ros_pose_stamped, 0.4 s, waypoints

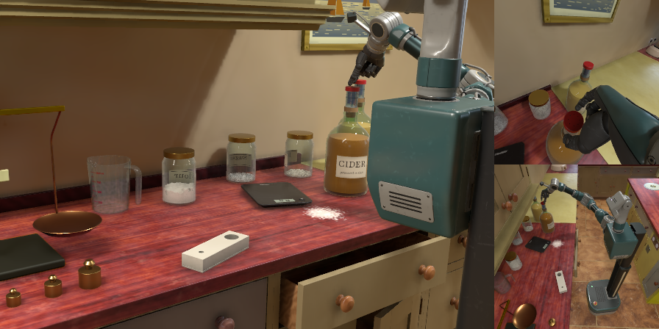R 597 -536 1281, 39 18 -90, 42 -91 0, 33, tips 16 14 124, 15 79 126, 6 45 63, -10 42 56, -22 41 52. Base. Camera -440 976 1452, 68 -69 -24, -71 -71 3
pose: {position: {x: 0.5970, y: -0.5362, z: 1.2807}, orientation: {x: -0.952, y: -0.209, z: -0.218, w: 0.048}}
gripper: {position: 0.0331}
thumb: {thumb_x: 0.0155, thumb_y: 0.0137, thumb_z: 0.1244}
index: {index_x: 0.0152, index_y: 0.0786, index_z: 0.1255}
middle: {middle_x: 0.0065, middle_y: 0.0450, middle_z: 0.0634}
ring: {ring_x: -0.0099, ring_y: 0.0424, ring_z: 0.0563}
little: {little_x: -0.0218, little_y: 0.0413, little_z: 0.0516}
base: {forward: 0.0000, left: 0.0000, turn_left: 0.000}

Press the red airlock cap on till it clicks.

pose: {position: {x: 0.5862, y: -0.5150, z: 1.2755}, orientation: {x: -0.952, y: -0.210, z: -0.218, w: 0.048}}
gripper: {position: 0.0347}
thumb: {thumb_x: 0.0156, thumb_y: 0.0126, thumb_z: 0.1244}
index: {index_x: 0.0153, index_y: 0.0808, index_z: 0.1255}
middle: {middle_x: 0.0065, middle_y: 0.0435, middle_z: 0.0741}
ring: {ring_x: -0.0098, ring_y: 0.0408, ring_z: 0.0643}
little: {little_x: -0.0215, little_y: 0.0398, little_z: 0.0571}
